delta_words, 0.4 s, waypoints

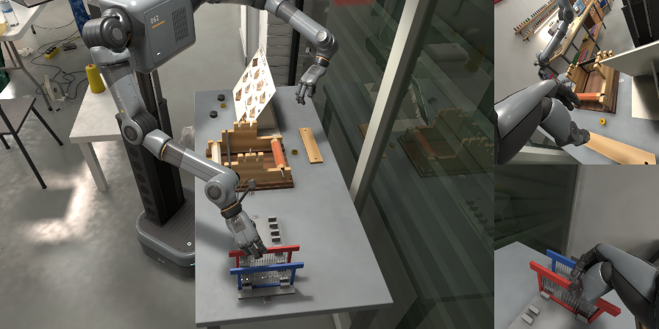R 42 952 618, 42 91 4, 23 -6 -97, 14, tips 17 34 122, 25 63 124, 6 65 123, -13 41 66. L 245 858 1272, 2 99 -12, 65 8 76, 52, tips 17 -12 124, 27 -81 125, 6 -81 125, -13 -40 66. Base. Camera 1105, 0 70 71, 100 0 0

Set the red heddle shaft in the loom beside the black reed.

R right 10 down 24 away 1 tipaway 1 open 11t499491502i500503501m500501501r500500501 L right 0 close 1t500500500i500500500m500500500r500500499 B500500500
